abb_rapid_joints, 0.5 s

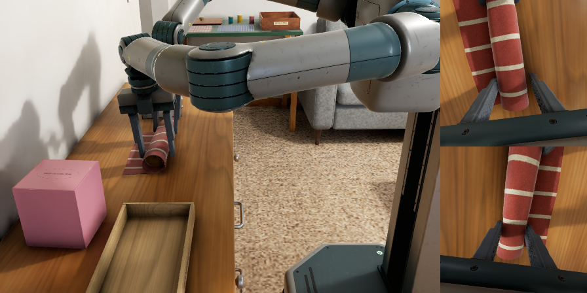R joints 105 17 -119 93 -79 60 -19, 645 -40 35, 9 7 -99, 100 -1 9, 45. L joints 87 28 -91 88 93 -86 -29, 643 114 36, -7 -7 -99, -100 0 8, 65. Torso joints 615. Base. Camera 443 1077 499, 4 -90 -42, -100 -3 -2
T_ROB_R: MoveAbsJ [105.4,16.9,-118.9,93.2,-79.5,60.1,-18.6], vmax, fine, tool0;
T_ROB_R: g_MoveTo 44.8;
T_ROB_L: MoveAbsJ [87.5,27.5,-91.2,88.2,93.3,-86.2,-29.2], vmax, fine, tool0;
T_ROB_L: g_MoveTo 64.5;
Set_torso [614.9];
Set_base [0.0,0.0,0.0];

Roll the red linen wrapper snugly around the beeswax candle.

T_ROB_R: MoveAbsJ [94.4,7.8,-112.3,56.0,-53.1,89.7,-47.0], vmax, fine, tool0;
T_ROB_R: g_MoveTo 34.9;
T_ROB_L: MoveAbsJ [87.3,34.7,-96.5,114.8,59.3,-75.6,-5.9], vmax, fine, tool0;
Set_base [0.0,-0.1,0.0];
